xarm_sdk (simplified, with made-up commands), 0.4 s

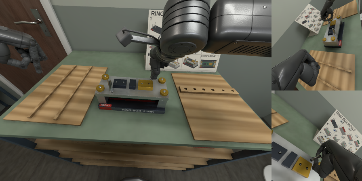R 523 -100 110, 8 -1 -100, 99 -14 8, 1, tips 18 34 106, 18 56 108, 7 45 63, -10 42 56, -22 41 51. L 509 281 152, 0 0 -100, -60 80 0, 0, tips 21 -44 80, 17 -47 124, 6 -43 75, -10 -41 67, -23 -38 60. Base. Head -4 30. Camera 226 -6 338, 69 -7 -72, -8 -100 2
right.set_servo_cartesian([523.3, -99.7, 110.1, 175.2, 0.2, 82.0])
right.set_gripper_position(13)
right.move_thumb(17.7, 34.1, 106.1)
right.move_index(18.5, 56.3, 108.1)
right.move_middle(6.7, 44.8, 63.0)
right.move_ring(-10.0, 42.1, 56.2)
right.move_little(-21.8, 41.3, 50.9)
left.set_servo_cartesian([508.6, 280.6, 152.4, 179.9, 0.0, -143.1])
left.set_gripper_position(0)
left.move_thumb(21.1, -44.2, 80.2)
left.move_index(17.3, -46.9, 124.2)
left.move_middle(6.2, -43.5, 74.7)
left.move_ring(-10.4, -40.6, 66.5)
left.move_little(-22.6, -38.5, 60.1)
base.move(0.0, 0.0, 0.0)
head.move(-4.5, 30.1)

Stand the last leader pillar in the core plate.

right.set_servo_cartesian([523.2, -99.7, 113.6, 175.1, 0.1, 82.0])
right.set_gripper_position(0)
right.move_thumb(18.5, 39.6, 103.2)
right.move_index(19.5, 50.3, 105.1)
right.move_middle(6.7, 44.6, 63.3)
right.move_ring(-10.0, 43.1, 55.2)
right.move_little(-21.4, 41.3, 50.7)
left.set_servo_cartesian([508.4, 280.7, 152.9, 179.9, 0.0, -143.1])
left.move_thumb(21.1, -44.4, 80.2)
left.move_index(17.0, -48.3, 124.6)
left.move_middle(6.1, -43.3, 75.0)
left.move_ring(-10.1, -40.2, 66.8)
left.move_little(-22.6, -38.5, 60.0)
base.move(0.0, 0.1, 0.0)
head.move(-4.4, 30.1)
